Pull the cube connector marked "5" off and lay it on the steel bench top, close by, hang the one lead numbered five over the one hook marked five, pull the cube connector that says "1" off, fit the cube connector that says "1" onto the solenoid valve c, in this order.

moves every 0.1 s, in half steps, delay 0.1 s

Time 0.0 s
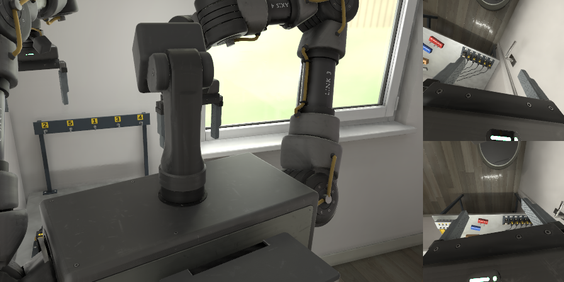C522 R493572431500600500414500448110e559504447 L407559446500600500414500448110e422507384

hold
B500500497
B500500490
B500500479
B500500468
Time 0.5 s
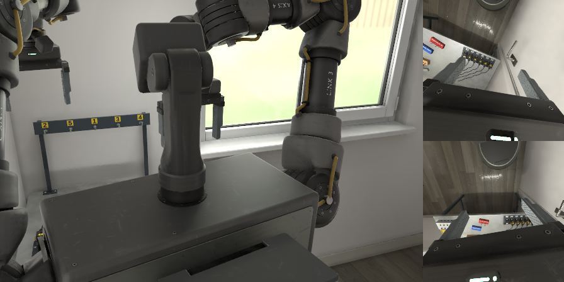C522 R494572431500600500413500450110e560504446 L409559448500600500413500450110e423507385

L505500502 B500500459
R504500500 B500500451
B500500443
B500500436
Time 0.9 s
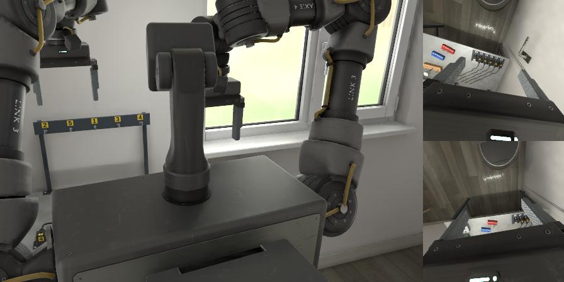C522 R505572431500600500407500462110e571504438 L423560460500600500407500462110e428507394

B500500430
R503500499 B500500426
L504498500 B500500424
B500500422
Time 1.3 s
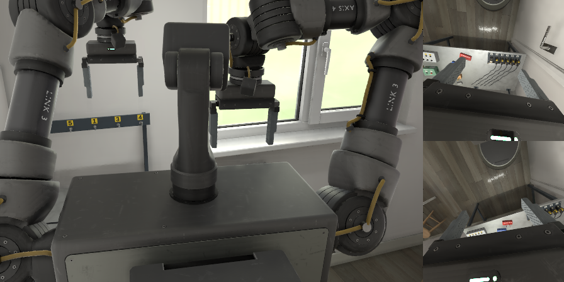C522 R522572428500600500401500483110e587504421 L448560474500600500401500483110e438507409

B500500421
B500500424
B500500425
L498500499 B500500430
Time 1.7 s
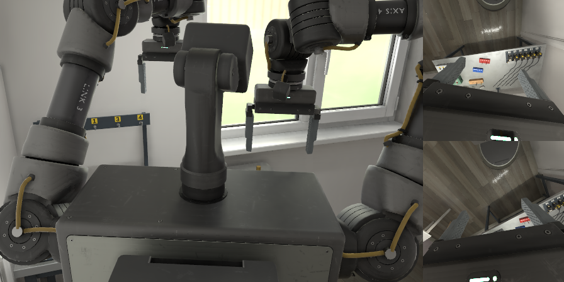C522 R540572421500600500400500507110e602504398 L479559482500600500400500507110e454507422

B500500435
B500500442
L496500500 B500500448
B500500458
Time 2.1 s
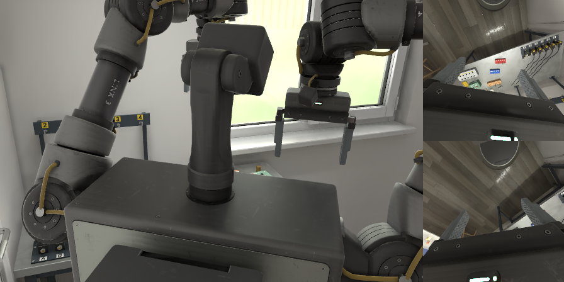C522 R552572412500600500404500526110e609504377 L505559484500600500404500526110e469507430

B500500467
R497500503 B500500477
B500500488
L495500502 B501500496
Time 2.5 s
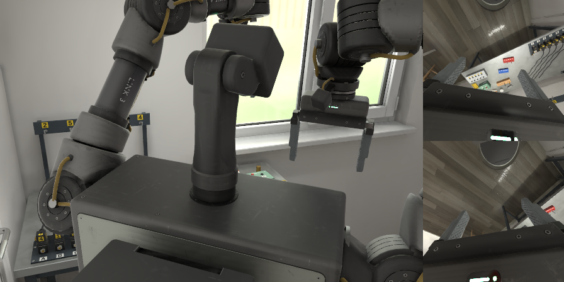C522 R557572407500600501406500535110e611504365 L516559483500600500406500535110e477507432

B506500500
L497500501 B514500501
R500500504 B523500501
B530500501
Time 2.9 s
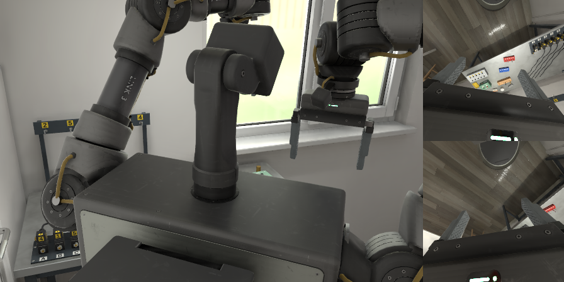C522 R558572410500600501406500535110e612504367 L517559486500600501406500535110e478507436

B537500501
B543500501
B549500500
B555500500
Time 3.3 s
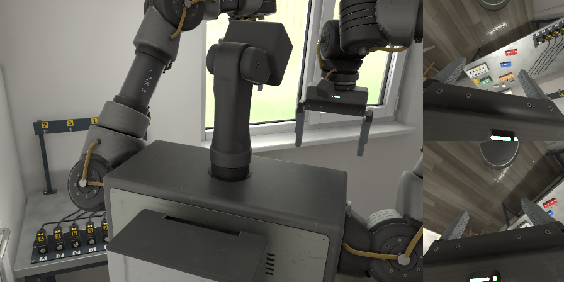C522 R564572427500600501406500535110e617504382 L523559503500600500406500535110e483507450

B560500501
B564500501
B567500501
B569500500
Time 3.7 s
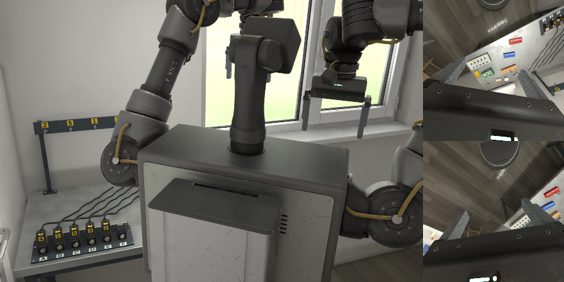C522 R574572452500600501406500535110e626504407 L532559528500600500406500535110e492507474

B569500500
B569500501
B569500501
B569500501
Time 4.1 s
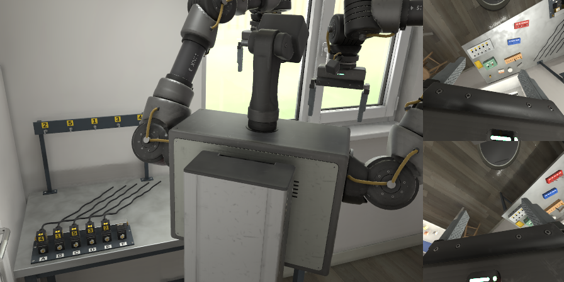C522 R584572481500600500406500535110e637504436 L543559557500600500406500535110e503507503

B567500501
B562500501
B557500500
B554500500
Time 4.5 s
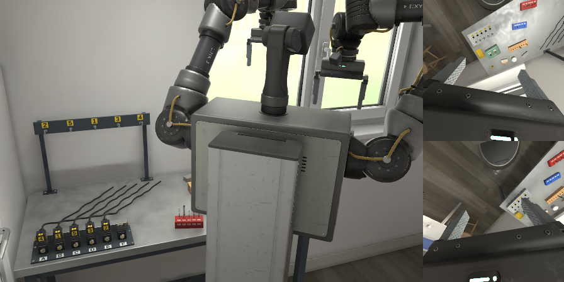C522 R594573509500600500406500534110e647504464 L553560585500600500406500534110e513507531

B548500500
B541500500
B535500501
B529500501
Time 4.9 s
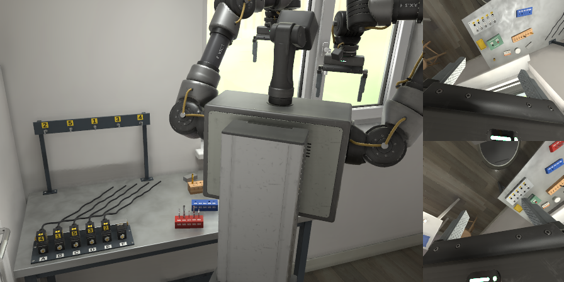C522 R601573528500600500406500534110e654504484 L560560604500600500406500534110e520507551

B521500500
B512500500
hold
B501500505
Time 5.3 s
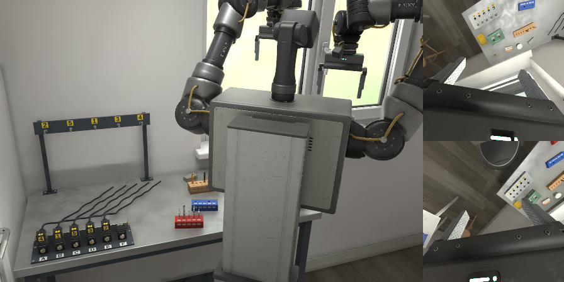C522 R604573536500600500406500534110e658504493 L562560612500600500406500534110e523507560

B500500514
B500500525
B500500536
L495502506 B500500545
